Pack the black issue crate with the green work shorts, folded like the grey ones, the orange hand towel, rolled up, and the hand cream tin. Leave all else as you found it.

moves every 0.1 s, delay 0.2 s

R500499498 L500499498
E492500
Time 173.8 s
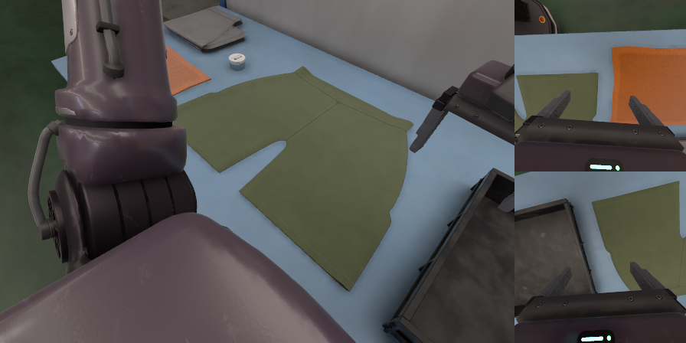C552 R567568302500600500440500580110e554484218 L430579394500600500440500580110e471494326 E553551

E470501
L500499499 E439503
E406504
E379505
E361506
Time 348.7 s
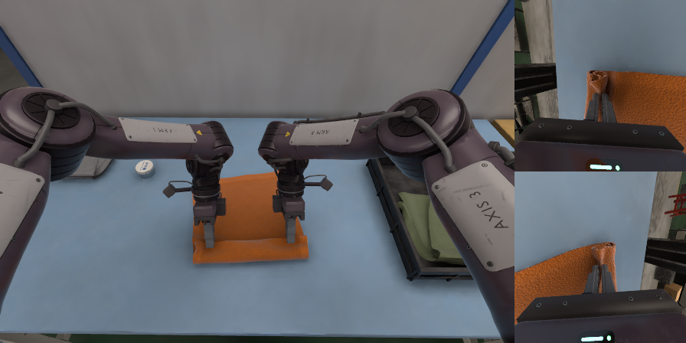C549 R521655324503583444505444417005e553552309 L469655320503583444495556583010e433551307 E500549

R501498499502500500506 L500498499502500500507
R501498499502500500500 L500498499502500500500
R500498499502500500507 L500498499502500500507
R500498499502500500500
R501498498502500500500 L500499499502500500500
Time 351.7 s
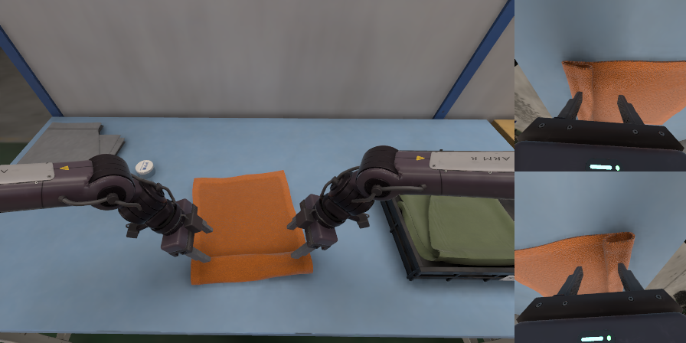C549 R522649321457590497505500400065e608549289 L469649318544590502494500600066e385549279 E500549

R502500484505501494477 L500500484503499507484
R503501481506501492500 L500500482503499509500
R503501480506502490482 L500500481504499510495
R503500482506502490500 L499501483504499511500e514494515
R503500484507501490492 L499501485504499511495e519491519
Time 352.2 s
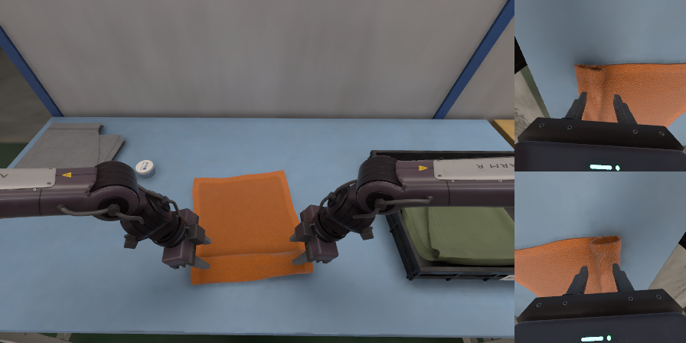C549 R523649313466594505504507400042e608548289 L469649311532594506493496600050e386548281 E500549

R504500487507501490500 L499500487504499511500e521494520
R503500490507501490500 L498499489504499511500e523495520
R502500493507501489500 L498500492504499511500
R503500495507502490500e470496519 L498500495503500511500
R502502497505501492500e474498515 L499503497503500508500
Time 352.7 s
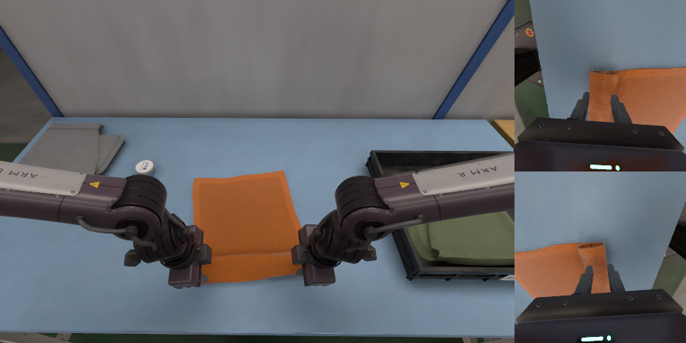C549 R524649306485597518504519402026e600546295 L468649303512598514493486599040e395544290 E500549

R502507499504501494500 L499508499502499505500
R501515501 L499516500501499503500
R500520502501500499496 L500521501500500501491
R500520502 L500519501
R500514502500500500492e497507502 L499514501501500500483
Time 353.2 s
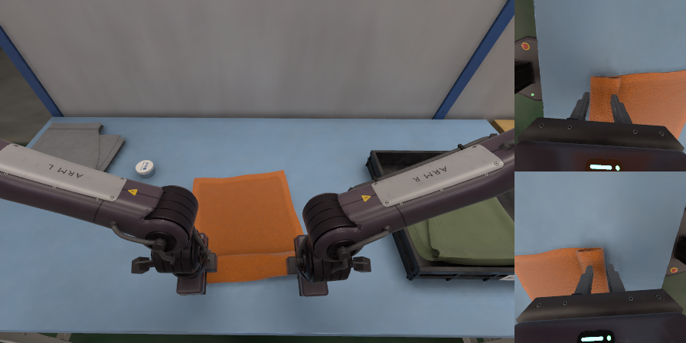C549 R525653305498596528505528404026e588547302 L468653303499598519494481598040e407546298 E500549

R500506501502500500500 L500507498503500500500
R499501500504500501490 L501501496504500500490
R499499499505500501500 L500500495504500500500
R500499500506500500493 L500500496504500500493
R500499501506500500493 L500501496505500500493
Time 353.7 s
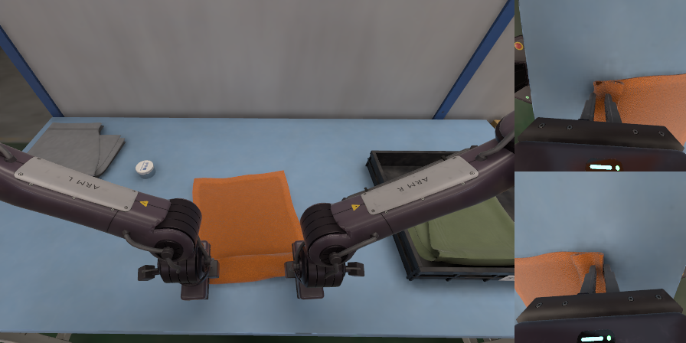C549 R525660307498595530505530405014e586551303 L468660303499598522495478597014e408550299 E500549

R501499501505500500500 L499502495505500501500e502510501
R501499501506500500500 L499501495505500501500e500512500
R500498501507500500500e499508501 L499501495506500501500e501512501
hold
L500501497501500500490
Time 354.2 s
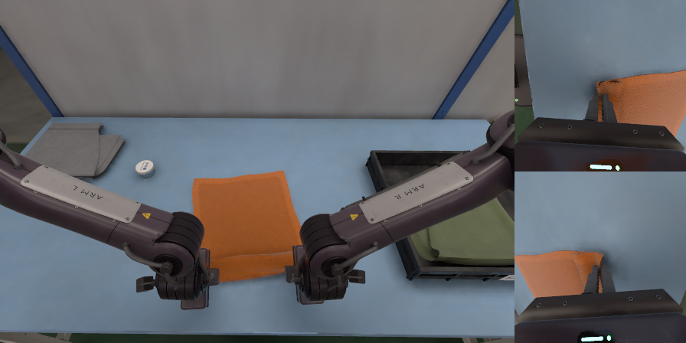C549 R525659307497591541505541409005e584552304 L468659301498595531495468595006e409554300 E500549

R501499499501500500500
hold
L499501499
R500499500499500500500
R499496498495500500500e509500497 L498498499495500500500
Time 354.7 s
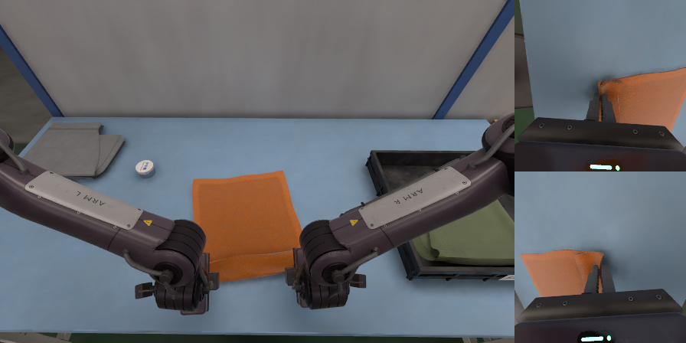C549 R525659307497590544505544411005e585554304 L468659301498593535495464593004e409555300 E500549

R498492496490500499500e510498497 L496494499491500500500
R498491494488500499500 L496492499490500500500
R497491495488500499500 L496491499490500500500
R497491495488500499500 L496491500490500500500
R498491494488500499500 L496491500490500500500
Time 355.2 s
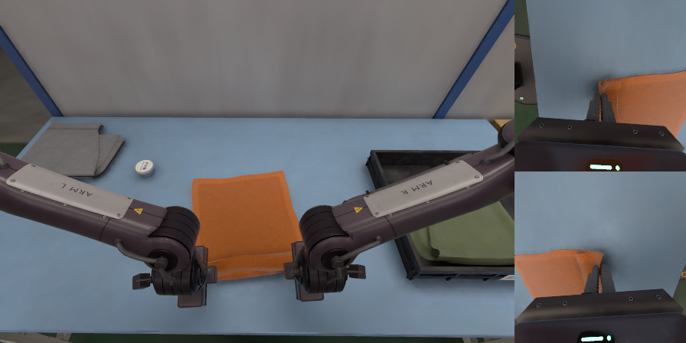C549 R524656306497595533506533406005e588553302 L467657301499597526494474596004e405552298 E500549

R498492494488500499500 L497491499490500500500
R498492495488500499500 L497491499490500500500
R498492495488500500500 L497491500490500500500
R498491495488500500500 L497491500489500500500
R498491494488500499500e495493502 L497491500489500500500
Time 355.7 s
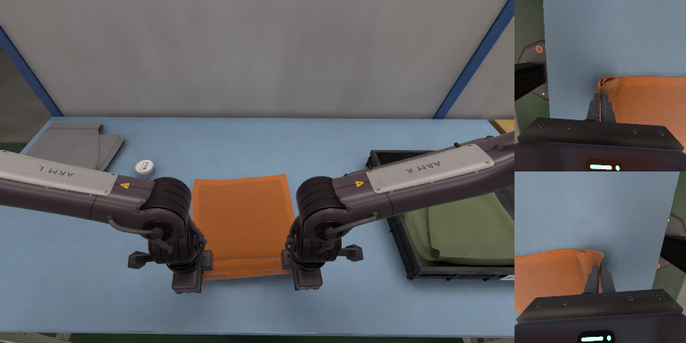C549 R523652304499599510506510401005e589549302 L465652301499600507494493600003e401548295 E500549

R498491495489500499500e492489503 L498491499491500500500
R499494497493500499500e495494502 L499494499495500500500
R500498498498500500495e496497501 L499498499498500500500
R500500498500500500500e498498501
Re499500501
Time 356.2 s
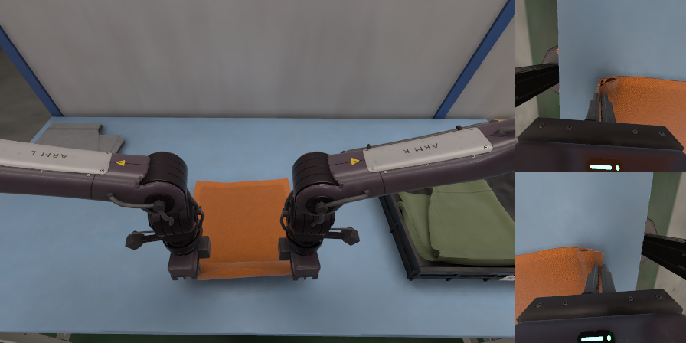C549 R522647302500600490506490401005e587546302 L464648301500600490494510599003e400546294 E500549

hold
R501499500
hold
hold
hold
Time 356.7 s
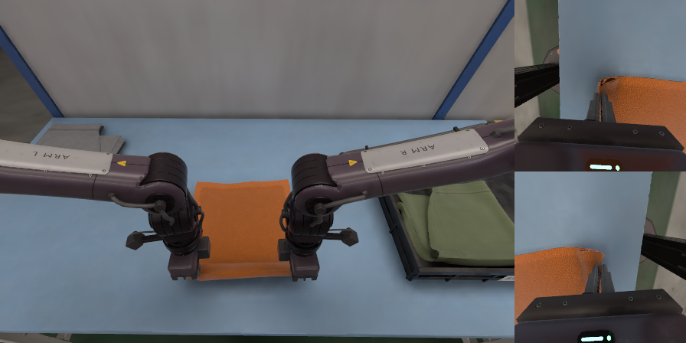C549 R522649302500600490506490401004e587546303 L464649301500600490494510599003e400546294 E500549

R500502504495500499500 L500502503495500500500
R499504509490500499500 L500504508490501499500
R499505511488500499500 L500505510488501499500
R500505510488500499500 L500504510489500500500
R500505509489500500500 L500504508489500500500
R500504509489500500500 L500504508489500499500
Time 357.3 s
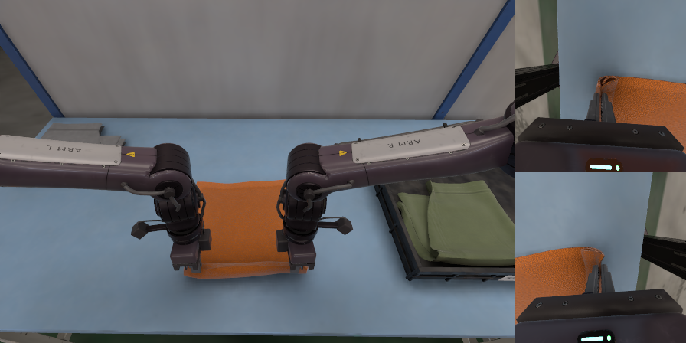C549 R521650305501598478506478403004e584548304 L464651304501598478495522597003e403548296 E500549

R500504509489500499500 L499504508489500500500
R500505510490500499500 L499504508490500500500
R500506511 L499505509
R500506510500500500500 L500506509500500500500
R500506509503500500500 L500506508503500500500
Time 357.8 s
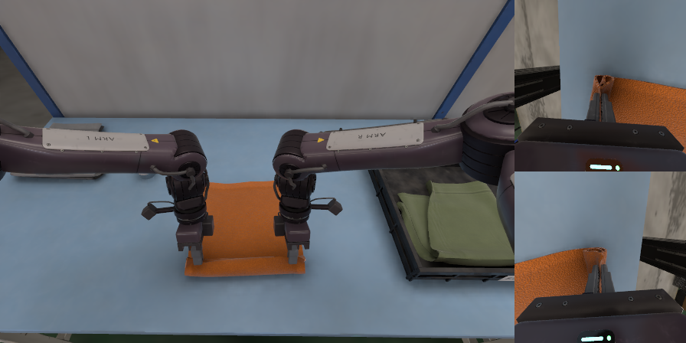C549 R521653311502591458505458409004e575552307 L464653310502591458495542591003e411551300 E500549

R500506509504500500500 L500506508504500500500
R500506510504500500500 L499506508503500500500
R500506511503500500500 L499506509503500501500
R501507511503500500500 L500506510504500501500
R501507510503500500500 L500506509504500500500
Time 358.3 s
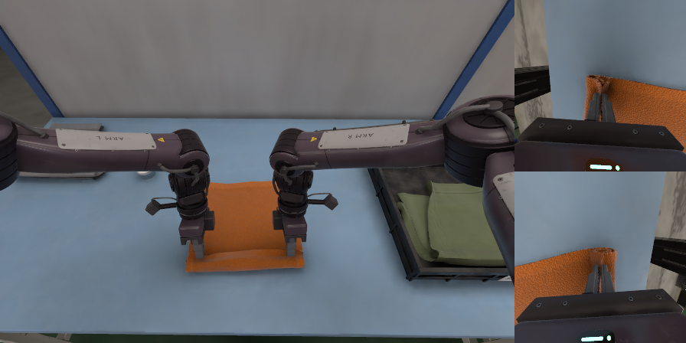C549 R521657317502592462505462408004e572553308 L463657315503592461495539592003e413552301 E500549

R500504505 L499505505
R500501501
hold
hold
R500499501505501500512 L498502501505500501513
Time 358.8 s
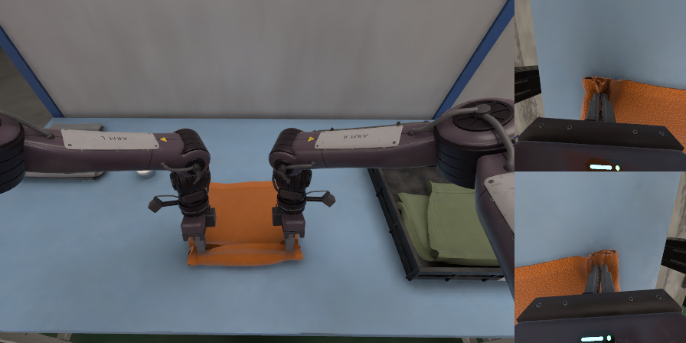C549 R521659321502594465505465407004e570554308 L463659319503594465495535594003e414553302 E500549

R500498503509501500517 L497501503509500502518e494493498
R501498503510500500500e510493499 L498501503510500502500
R501498502510500500522 L498501502510501501523
R501498503509500500500 L499499502510500500500
R500498502509500500500 L499498502509500500500
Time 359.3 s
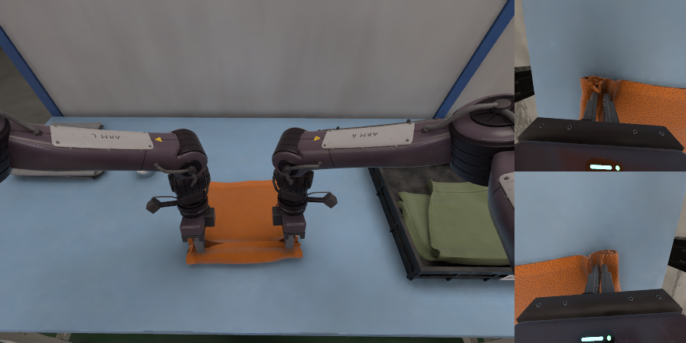C549 R520658322501597474505474403004e574551307 L463658320501597474494526596018e412550301 E500549

R500497502509500500500 L500498503509500501500
R499498502508500501500 L500499503509500501500
R499499504505500501500 L500499505
R500499507 L500500507
R500499509 L500500508
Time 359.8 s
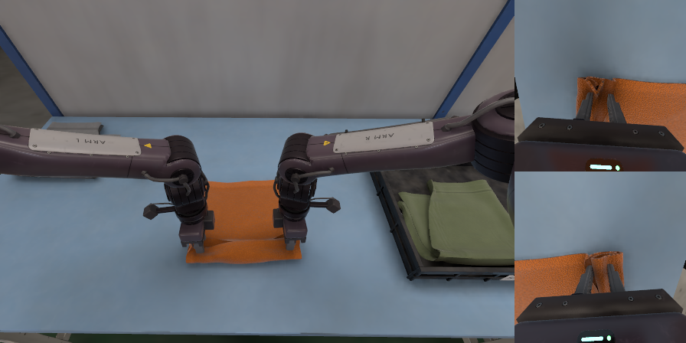C549 R520657324501600491505491401026e578549306 L463657322500600491495509599026e408548299 E500549

R500500508499500500500 L500500507
R500500507 L500500507499500500500
R500499507 L500500507
R500499507 L500500508
R500499508499500500500 L500499507
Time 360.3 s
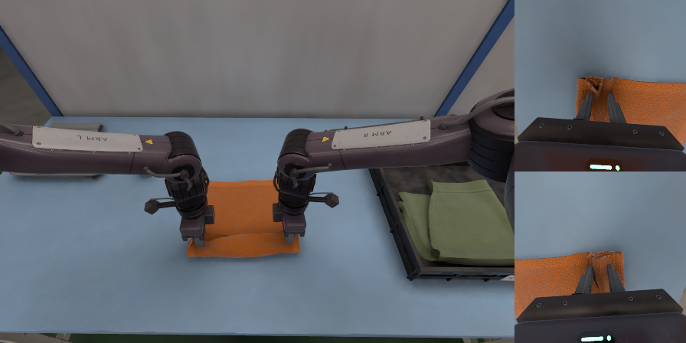C549 R520657329500600491505491400026e577549306 L462657326500600491494509599026e409548299 E500549

R500494505 L500494504
R500487501 L500487502500500500500
R500484499 L500484500
R501485499 L500485498500500499500
R501490497501500502500 L501490497501500497500
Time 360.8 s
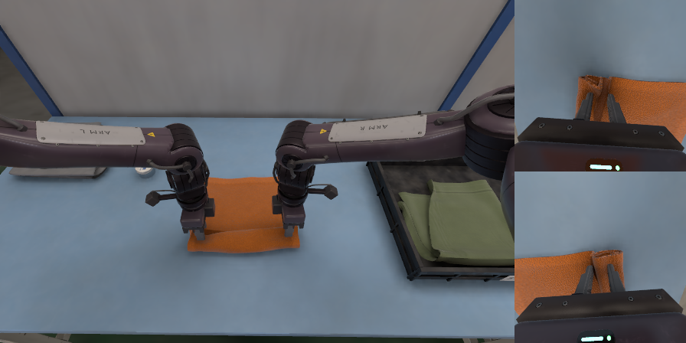C549 R520654332501600490505490401026e576548306 L462655329500600491495509599026e410547299 E500549

R500496494501500505503 L501496494501500495500
R501499491501500508500e522500493 L501499490502500492500
R501499488502500511504e528502489 L501499488503500490503
R501498487502501512500e531504487 L501498486503499489500e473504481
R500497486502501512500 L501497486503499488505e475502480
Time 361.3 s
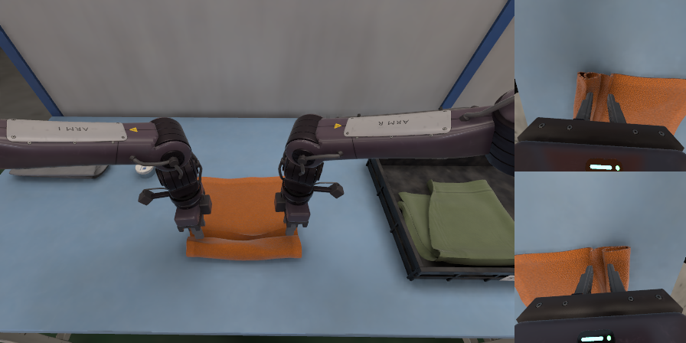C549 R520650330493599492506492400029e583546304 L462650327508599492495508600026e403546295 E500549

R500497487502500512500 L501498487503499488500e476504479
R501498487502500512503 L500498487503499488500
R501498487502501512500 L500497487503500488500
R501498487502501512500 L501497487503500489504
R501498490502500510500 L501498489503500491500
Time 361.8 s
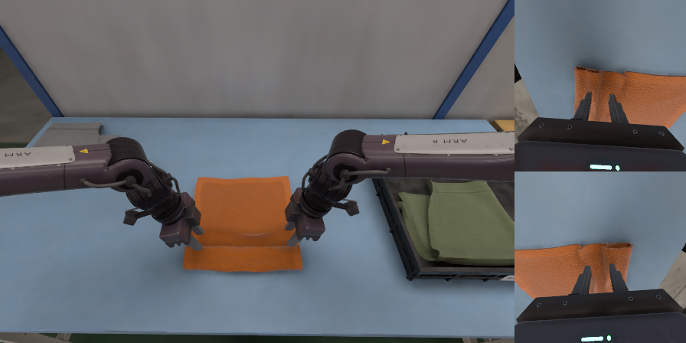C549 R520649324471596496506497400033e600549296 L463650321529596499495503600031e388549283 E500549

R501498493501500507500 L500499493502500494500
R500498496 L500499496501500497500
R500500498500500501503
R500500499
hold
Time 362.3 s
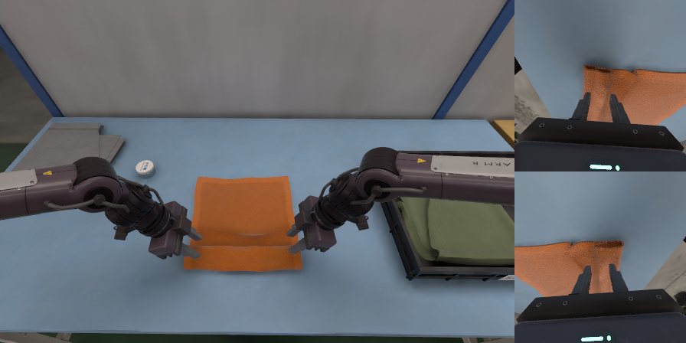C549 R521648320457590498505501400033e609552288 L463649317543590503495499600035e381551274 E500549

hold
hold
hold
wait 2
R499498504500500499503 L501498504500500500503
R498496509500500498500 L501496510500500501500
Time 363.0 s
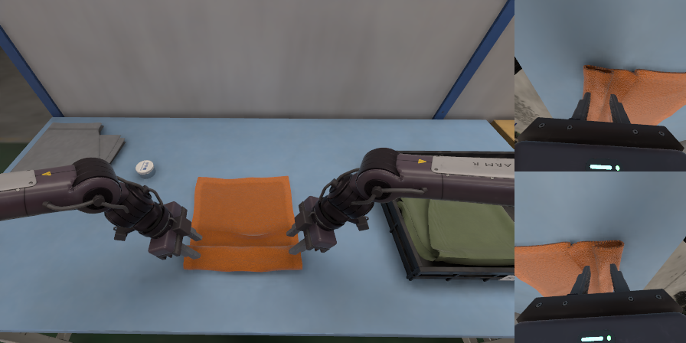C549 R521649319457590498505501400036e609552288 L463649316543590503495499600035e381551273 E500549

R497495516500500498500 L501494516500500502500
R496494521500500497500 L501493521499500503500
R496494526500500496500 L501493526499499504500
R495494531500500495500 L502492531500500505500
R495494532500500495500e472492519 L501494533500500505500e524491525
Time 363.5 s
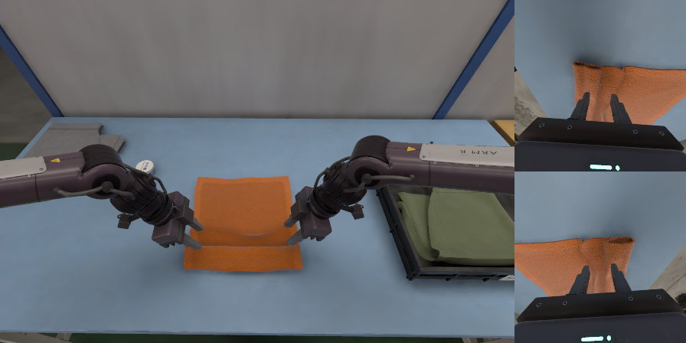C549 R519647326460592498505500400039e605551292 L463647323540592502495500600038e384550278 E500549

R495495532501500495500e471491518 L501496533500500505500
R496497533501500495500 L500496532500500505500
R497499532501500494500 L501498531500500505500
R497501531501500494500 L500501532500499506500
R497502531501500494500 L500502532500500506500
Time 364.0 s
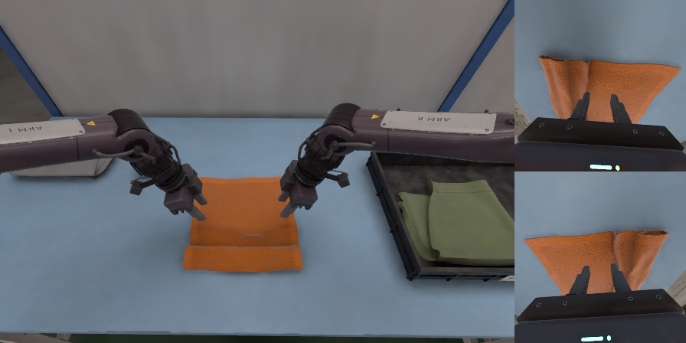C549 R516644344469595498505500400039e591547301 L463644341532595501495500600038e395546290 E500549

R499505531501500494500 L499504531500500506500
R499507531501500493500 L499507530501500507500
R499509531501500493500 L499509530501500507500
R499510529501500494500 L498510529500500506500
R500510525501501495500 L498510525500500505500
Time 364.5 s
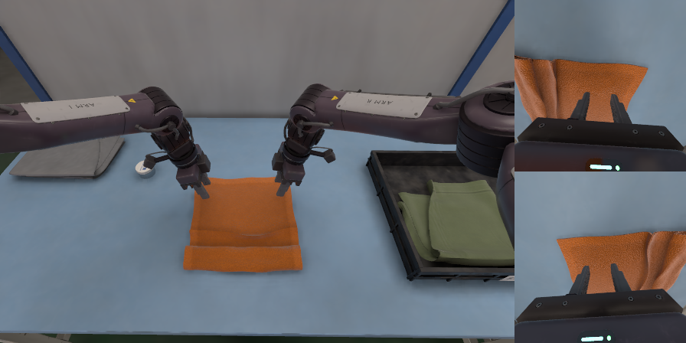C549 R515647362480598499506500400039e571548307 L463647359521598501494500600038e412547300 E500549

R501509520501501496500 L499509520501500505500
R501506514501500497500 L499507513501500504500
R501503509501500498500 L499504508
R500500504501500498500 L500501504
R500499499501500499500 L500500500
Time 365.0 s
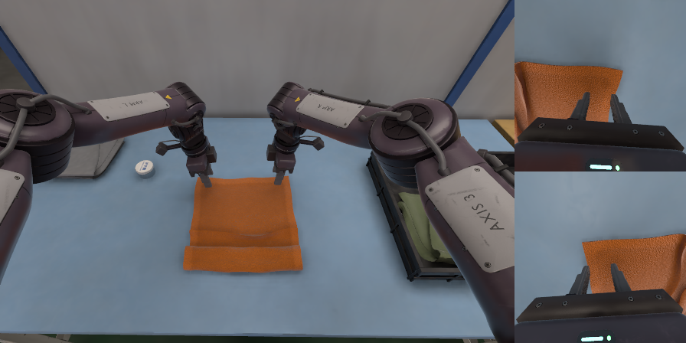C549 R514652375489599499505500400039e549556308 L462652372511599501495500600038e429552306 E500549

hold
hold
hold
hold
R502499495 L500499497500500501500
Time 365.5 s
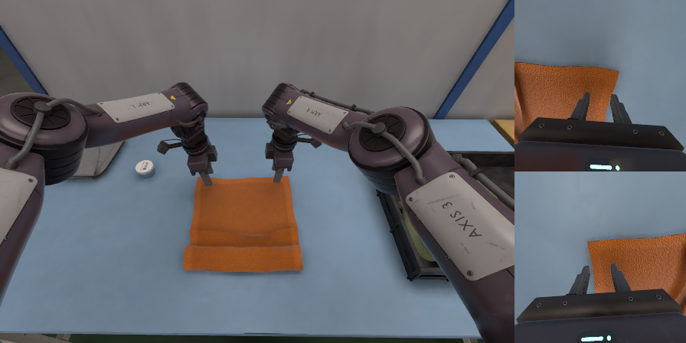C549 R514653377490600500505501400039e544558307 L462653374511599501495500600038e431553307 E500549

L500498497
R502499495
hold
hold
hold
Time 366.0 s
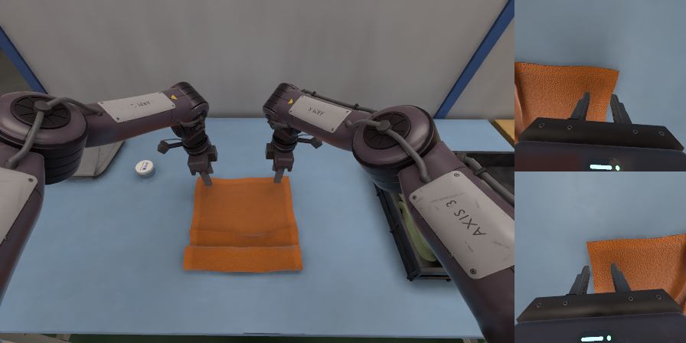C549 R514653377490600500505501400039e546557308 L462653374510599501495500600038e432553307 E500549

R502501496 L500502498
R502504496 L501504497
R502507495500500499500 L501506497500499501500
R501508495500500498500 L500508498500499502500
R501508495500500498500 L499509498500500502500
R501508494 L500509498500500502500
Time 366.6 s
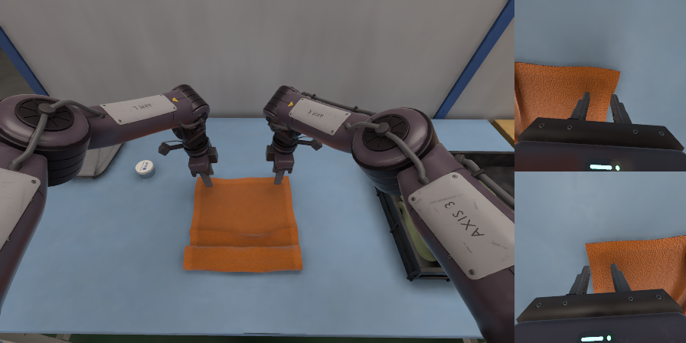C549 R515655377491600500505501400039e545559307 L462655374510600501494500600038e432554307 E500549

R501507494500500499500 L500507498500500502500
R501505495 L501505497
R501502496
hold
L500499498
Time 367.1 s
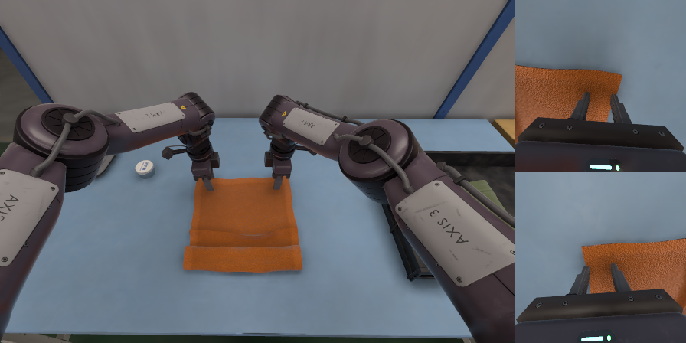C549 R514659376493600500506500400039e542562306 L462659374506600501494500600038e436557307 E500549

hold
R502499496
R502500496 L500500498
R501501496 L500501498
R501502496 L500502497
R501502496 L500502497
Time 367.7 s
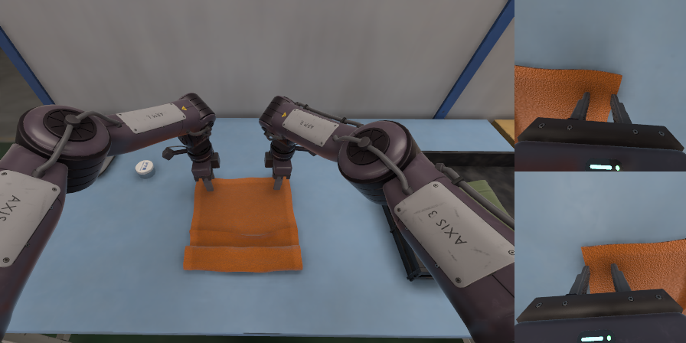C549 R514660376493600500505500400039e542563306 L462660374506600501494500600038e437558307 E500549

R501502497500500500497 L500502498
R501502497500500500509
L500502497
hold
R501502496
